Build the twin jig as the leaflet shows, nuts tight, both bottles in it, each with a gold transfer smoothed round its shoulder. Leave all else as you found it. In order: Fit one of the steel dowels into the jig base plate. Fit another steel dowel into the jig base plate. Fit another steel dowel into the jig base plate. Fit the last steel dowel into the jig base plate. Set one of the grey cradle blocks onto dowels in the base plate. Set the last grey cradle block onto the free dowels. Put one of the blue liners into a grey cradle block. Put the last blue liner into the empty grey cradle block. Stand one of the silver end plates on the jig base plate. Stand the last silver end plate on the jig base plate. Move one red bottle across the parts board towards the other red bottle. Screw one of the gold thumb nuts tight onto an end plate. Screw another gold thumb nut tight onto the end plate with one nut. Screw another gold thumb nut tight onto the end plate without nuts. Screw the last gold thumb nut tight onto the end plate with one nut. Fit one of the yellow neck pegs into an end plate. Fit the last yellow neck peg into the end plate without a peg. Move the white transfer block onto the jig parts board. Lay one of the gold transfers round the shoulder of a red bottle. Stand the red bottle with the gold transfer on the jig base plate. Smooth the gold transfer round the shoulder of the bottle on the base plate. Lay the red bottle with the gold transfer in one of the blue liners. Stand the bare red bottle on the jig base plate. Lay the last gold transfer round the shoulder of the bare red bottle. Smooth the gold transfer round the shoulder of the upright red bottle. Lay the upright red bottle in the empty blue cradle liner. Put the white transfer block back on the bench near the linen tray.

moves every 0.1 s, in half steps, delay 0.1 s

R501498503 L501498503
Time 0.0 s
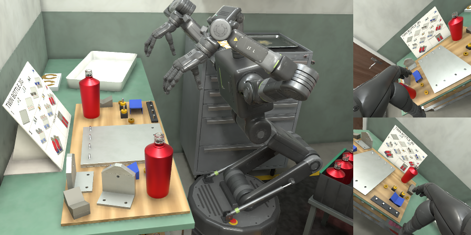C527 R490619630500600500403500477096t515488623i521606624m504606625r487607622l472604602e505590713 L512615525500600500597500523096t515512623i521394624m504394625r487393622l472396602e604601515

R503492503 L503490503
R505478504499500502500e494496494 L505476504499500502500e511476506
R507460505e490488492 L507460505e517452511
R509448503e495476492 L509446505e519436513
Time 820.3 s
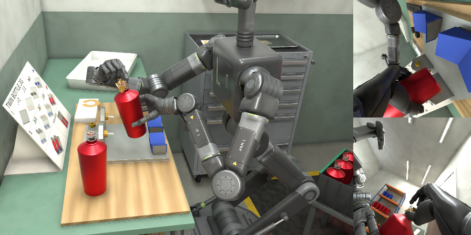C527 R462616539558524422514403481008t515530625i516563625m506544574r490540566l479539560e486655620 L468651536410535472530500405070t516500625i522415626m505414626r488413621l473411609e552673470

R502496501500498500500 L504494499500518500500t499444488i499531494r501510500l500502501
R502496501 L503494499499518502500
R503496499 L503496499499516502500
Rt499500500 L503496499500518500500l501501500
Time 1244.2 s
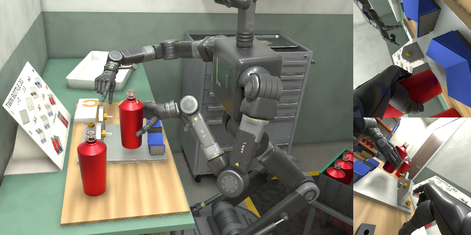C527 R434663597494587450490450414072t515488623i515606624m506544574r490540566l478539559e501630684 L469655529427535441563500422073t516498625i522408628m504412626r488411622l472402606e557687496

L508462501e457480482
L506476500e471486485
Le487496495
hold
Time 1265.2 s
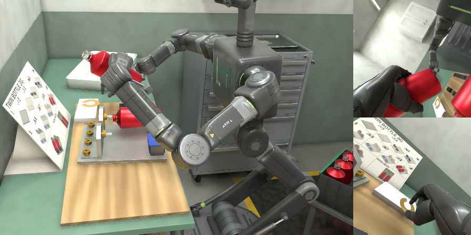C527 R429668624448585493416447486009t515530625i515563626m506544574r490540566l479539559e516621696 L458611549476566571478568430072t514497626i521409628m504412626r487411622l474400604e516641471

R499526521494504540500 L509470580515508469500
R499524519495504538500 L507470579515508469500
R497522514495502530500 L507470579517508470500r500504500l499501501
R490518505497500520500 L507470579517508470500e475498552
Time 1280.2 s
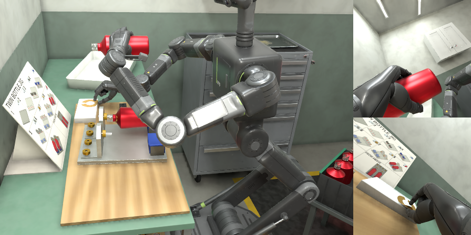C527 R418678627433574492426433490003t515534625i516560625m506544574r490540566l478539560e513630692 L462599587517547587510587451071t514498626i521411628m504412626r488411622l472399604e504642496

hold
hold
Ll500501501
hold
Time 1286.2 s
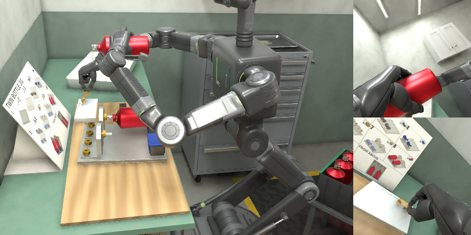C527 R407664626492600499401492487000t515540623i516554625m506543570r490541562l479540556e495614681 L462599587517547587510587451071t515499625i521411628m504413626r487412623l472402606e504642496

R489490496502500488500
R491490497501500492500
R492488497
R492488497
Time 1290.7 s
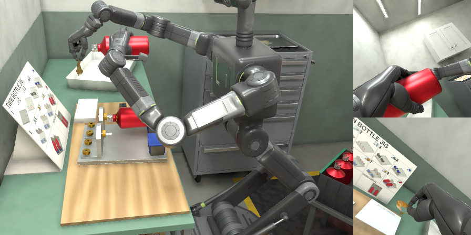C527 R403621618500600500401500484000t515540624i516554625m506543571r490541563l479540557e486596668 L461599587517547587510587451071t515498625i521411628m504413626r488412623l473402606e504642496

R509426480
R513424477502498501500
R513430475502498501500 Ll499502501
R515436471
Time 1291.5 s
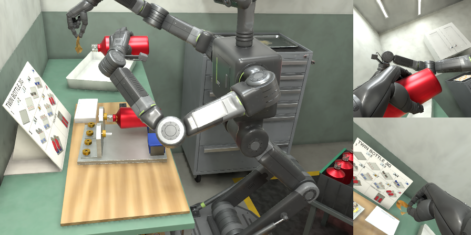C527 R408594606500600500402500480000t515540624i516554625m506543571r490541563l479540557e483583656 L461599587517547587510587451071t515498625i521411628m504413626r488412623l472402606e504642496

R526478446
R526486446e496484475
R526490446e499484478
R526494446
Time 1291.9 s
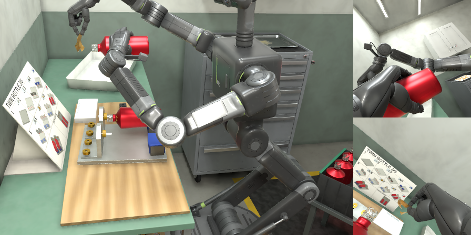C527 R412591595500600500402500480000t515540624i516554625m506543571r490541563l479540557e482579651 L461599587517547587510587451071t515498625i521411628m504413626r488412623l472402606e504642496

R526494446
R523494449
R521496454
R520496463
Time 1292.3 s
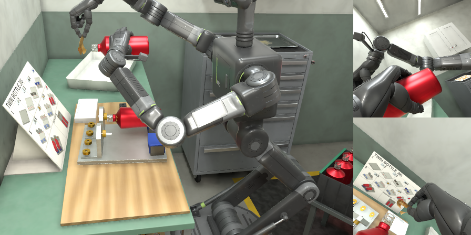C527 R417590584500600500402500480000t515540624i516554625m506543571r490541563l479540557e481578646 L462599587517547587510587451071t515498625i521411628m504413626r488412623l472402606e504642496

R517496472
R511496481
hold
R503498497
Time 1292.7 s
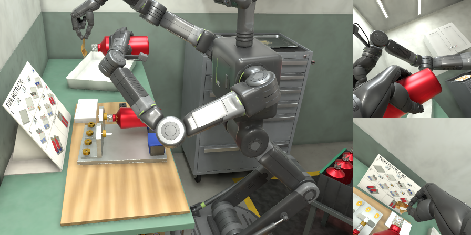C527 R419590579500600500402500480000t515540624i516554625m506543571r490541563l479540557e481577643 L462599587517547587510587451071t515498625i521411628m504413626r488412623l472402606e504642496

hold
hold
Lt500446489r500505500l501502501
hold
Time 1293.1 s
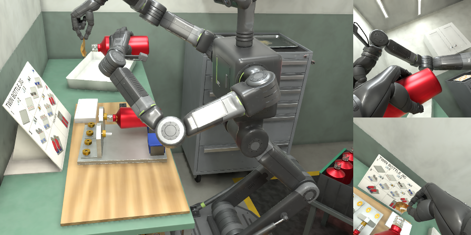C527 R419590579500600500402500480000t515540624i516554625m506543571r490541563l479540557e481577643 L462599587517547587510587451071t515498625i521411628m504413626r488412623l472402606e504642496

hold
hold
hold
hold
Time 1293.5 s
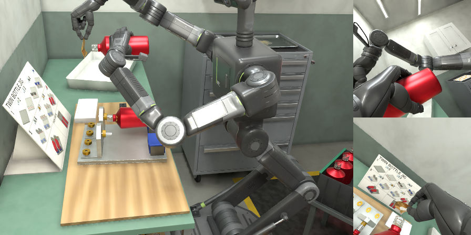C527 R419590579500600500402500480000t515540624i516554625m506543571r490541563l479540557e481577643 L462599587517547587510587451071t515498625i521411628m504413626r488412623l473402606e504642496

hold
hold
hold
hold
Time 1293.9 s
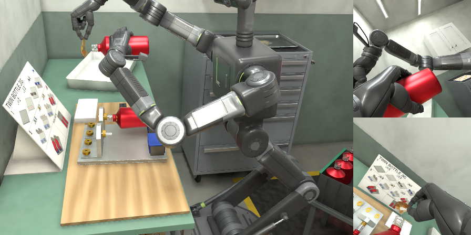C527 R419590579500600500402500480000t515540624i516554625m506543571r490541563l479540557e481577643 L462599587517547587510587451071t515498625i521411628m504413626r488412623l473402606e504642496

hold
hold
hold
hold
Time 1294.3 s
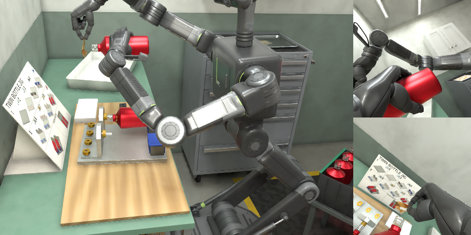C527 R419590579500600500402500480000t515540624i516554625m506543571r490541563l479540557e481577643 L462599587517547587510587451071t515498625i521411628m504413626r488412623l473402606e504642496

hold
hold
hold
hold
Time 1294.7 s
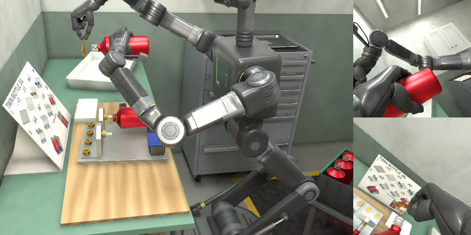C527 R419590579500600500402500480000t515540624i516554625m506543571r490541563l479540557e481577643 L462599587517547587510587451071t515498625i521411628m504413626r488412623l473402606e504642496

hold
hold
hold
hold
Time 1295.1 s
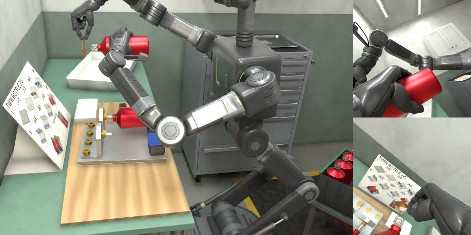C527 R419590579500600500402500480000t515540624i516554625m506543571r490541563l479540557e481577643 L462599587517547587510587451071t515498625i521411628m504413626r488412623l473402606e504642496

hold
hold
hold
hold
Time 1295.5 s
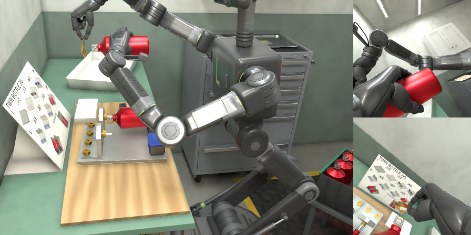C527 R419590579500600500402500480000t515540624i516554625m506543571r490541563l479540557e481577643 L462599587517547587510587451071t515498625i521411628m504413626r488412623l473402606e504642496

Lr500504500l499502501
hold
hold
hold
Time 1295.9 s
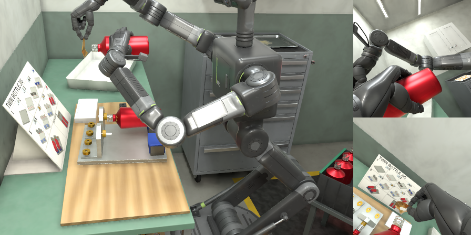C527 R419590579500600500402500480000t515540624i516554625m506543571r490541563l479540557e481577643 L462599587517547587510587451071t515498625i521411628m504413626r488412623l472402606e504642496

hold
hold
hold
hold
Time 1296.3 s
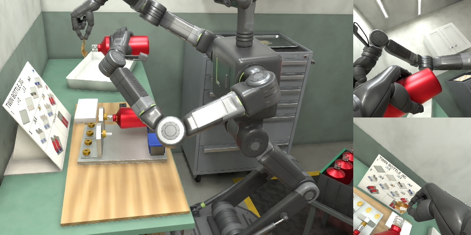C527 R419590579500600500402500480000t515540624i516554625m506543571r490541563l479540557e481577643 L462599587517547587510587451071t515498625i521411628m504413626r488412623l472402606e504642496

hold
hold
hold
hold
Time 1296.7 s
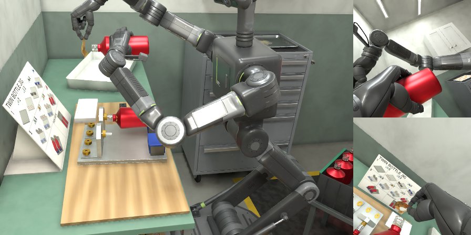C527 R419590579500600500402500480000t515540624i516554625m506543571r490541563l479540557e481577643 L462599587517547587510587451071t515498625i521411628m504413626r488412623l472402606e504642496

hold
hold
hold
hold
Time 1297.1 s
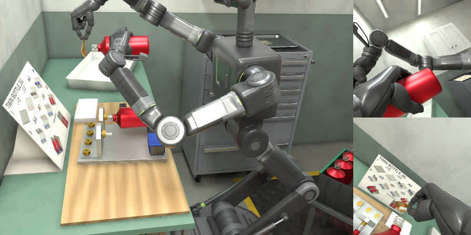C527 R419590579500600500402500480000t515540624i516554625m506543571r490541563l479540557e481577643 L462599587517547587510587451071t515498625i521411628m504413626r488412623l472402606e504642496

hold
hold
hold
hold
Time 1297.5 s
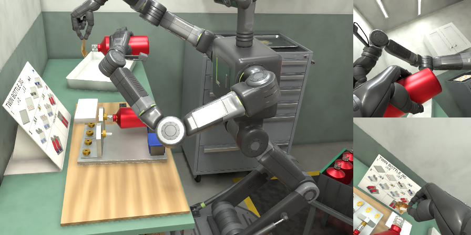C527 R419590579500600500402500480000t515540624i516554625m506543571r490541563l479540557e481577643 L462599587517547587510587451071t515498625i521411628m504413626r488412623l472402606e504642496

Li499519500l501502501
hold
hold
hold
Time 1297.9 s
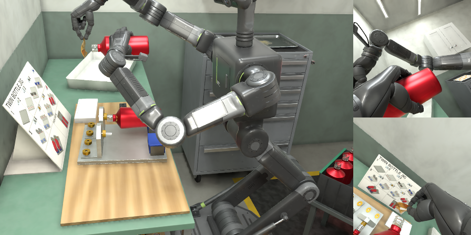C527 R419590579500600500402500480000t515540624i516554625m506543571r490541563l479540557e481577643 L462599587517547587510587451071t515498625i520411628m504413626r488412623l473402606e504642496

hold
hold
hold
hold
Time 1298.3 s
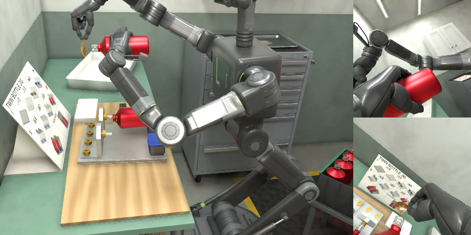C527 R419590579500600500402500480000t515540624i516554625m506543571r490541563l479540557e481577643 L462599587517547587510587451071t515498625i520411628m504413626r488412623l473402606e504642496

hold
hold
hold
hold
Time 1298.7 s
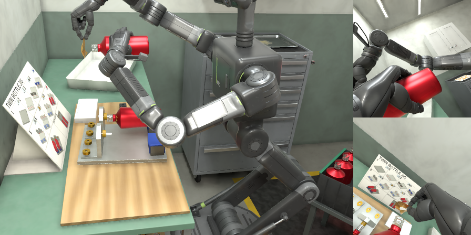C527 R419590579500600500402500480000t515540624i516554625m506543571r490541563l479540557e481577643 L462599587517547587510587451071t515498625i520411628m504413626r488412623l473402606e504642496

hold
Lt499446489
hold
hold
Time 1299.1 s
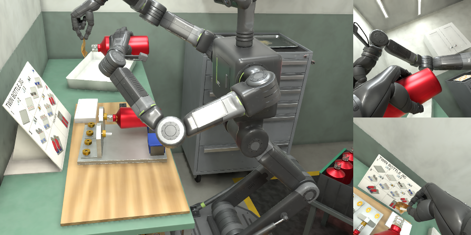C527 R419590579500600500402500480000t515540624i516554625m506543571r490541563l479540557e481577643 L462599587517547587510587451071t515498625i520411628m504413626r488412623l473402606e504642496

hold
hold
hold
hold
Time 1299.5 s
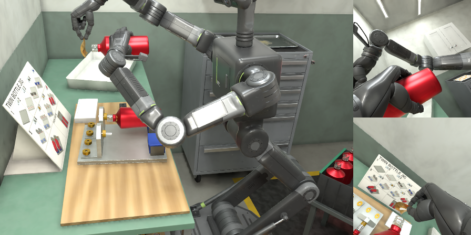C527 R419590579500600500402500480000t515540624i516554625m506543571r490541563l479540557e481577643 L462599587517547587510587451071t515498625i520411628m504413626r488412623l473402606e504642496

hold
hold
hold
hold
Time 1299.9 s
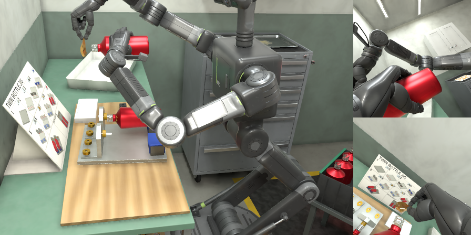C527 R419590579500600500402500480000t515540624i516554625m506543571r490541563l479540557e481577643 L462599587517547587510587451071t515498625i520411628m504413626r488412623l473402606e504642496

hold
hold
hold
hold
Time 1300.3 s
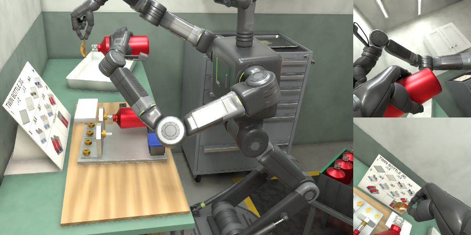C527 R419590579500600500402500480000t515540624i516554625m506543571r490541563l479540557e481577643 L462599587517547587510587451071t515498625i520411628m504413626r488412623l473402606e504642496

hold
hold
hold
hold
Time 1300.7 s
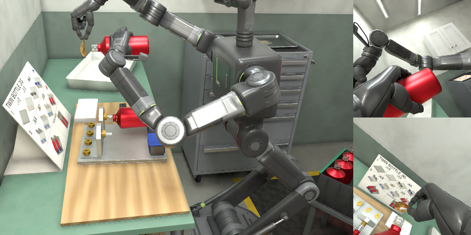C527 R419590579500600500402500480000t515540624i516554625m506543571r490541563l479540557e481577643 L462599587517547587510587451071t515498625i520411628m504413626r488412623l473402606e504642496

hold
hold
hold
hold
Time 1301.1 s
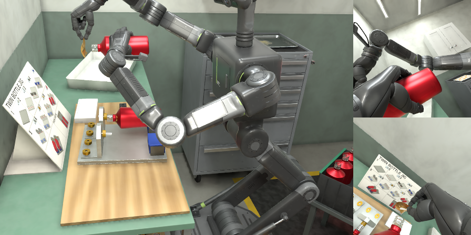C527 R419590579500600500402500480000t515540624i516554625m506543571r490541563l479540557e481577643 L462599587517547587510587451071t515498625i520411628m504413626r488412623l473402606e504642496

hold
hold
hold
hold
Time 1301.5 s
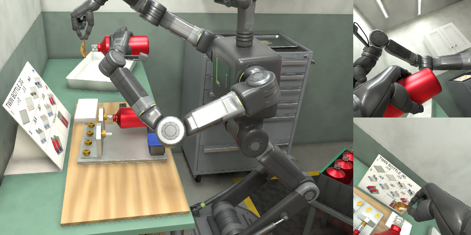C527 R419590579500600500402500480000t515540624i516554625m506543571r490541563l479540557e481577643 L462599587517547587510587451071t515498625i520411628m504413626r488412623l473402606e504642496

Lt498446489l499502501
hold
hold
hold
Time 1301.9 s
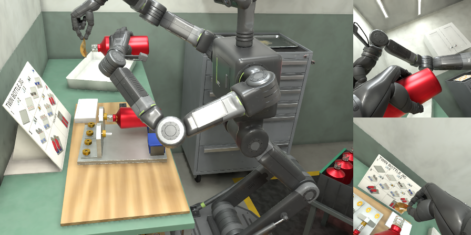C527 R419590579500600500402500480000t515540624i516554625m506543571r490541563l479540557e481577643 L462599587517547587510587451071t515498625i520411628m504413626r487412623l472403606e504642496

hold
R505496498499498502500 L509498499499500502500
R505496498499498504500 L513500500499500504500
R507498498500500506500 L517504500499500508500
